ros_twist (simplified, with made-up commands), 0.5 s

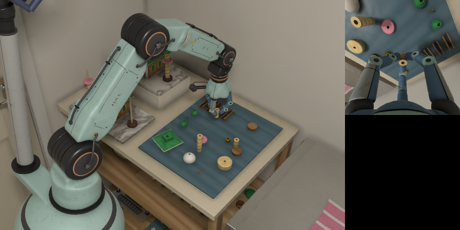R 532 -53 113, 0 -1 -100, 94 35 0, 14, tips 0 -13 146, 13 8 147, -15 9 147. Base. Camera -419 -787 1180, 52 53 -67, 71 -70 0

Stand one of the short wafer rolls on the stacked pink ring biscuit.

twist: {linear: {x: -0.071, y: 0.225, z: 0.044}, angular: {x: 0.00, y: 0.01, z: 0.03}}
gripper: {position: 0.001}
thumb: {thumb_x: 0.000, thumb_y: 0.000, thumb_z: 0.000}
index: {index_x: 0.000, index_y: 0.000, index_z: 0.000}
middle: {middle_x: 0.000, middle_y: 0.000, middle_z: 0.000}
cmd_vel: {linear: {x: 0.000, y: 0.000}, angular: {z: 0.000}}
